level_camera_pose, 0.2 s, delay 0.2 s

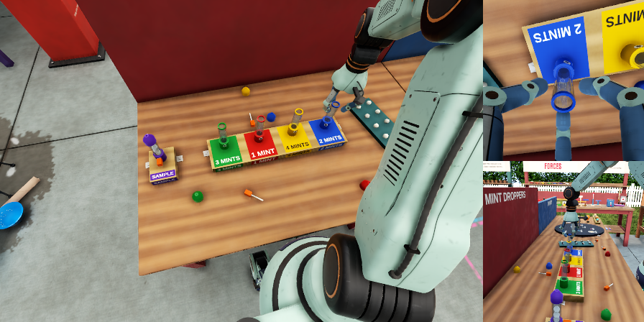R 311 542 496, 1 100 -1, -88 1 48, 41, tips 0 -29 146, 24 14 146, -25 14 146. Base. Head -14 62. Camera 685, 0 88 47, 100 0 0
R578636374501600499412501548041t500500500i500500500m500500500 B500500500 E500500

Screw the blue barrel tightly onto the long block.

R578635374500600500410500456041i500501500 E501500
